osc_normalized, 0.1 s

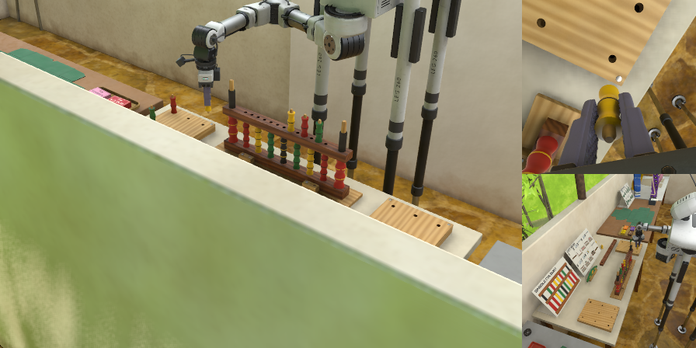R 503 -351 128, 0 0 -100, -76 -65 0, 20. Base. Camera 1873 991 1139, -64 -52 -57, -63 78 0

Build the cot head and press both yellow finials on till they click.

[-0.034, 0.106, 0.095, 0.000, 0.000, 0.000, 1.00, 0.000, 0.000, 0.000]
